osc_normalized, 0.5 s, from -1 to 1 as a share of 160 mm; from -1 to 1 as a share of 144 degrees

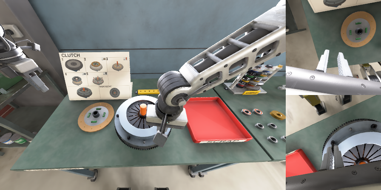R 278 -67 142, 0 0 -100, 13 99 0, 5. L 419 419 233, 0 0 -100, -34 -94 0, 24. Base. Head 0 45. Camera 121 0 489, 71 0 -71, 0 -100 0

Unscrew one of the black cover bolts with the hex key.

[0.001, 0.008, -0.009, -0.002, -0.001, 0.060, 0.99, 0.000, 0.000, 0.000, 0.000, 0.000, 0.000, 0.57, 0.000, 0.000, 0.000, 0.000, 0.000]
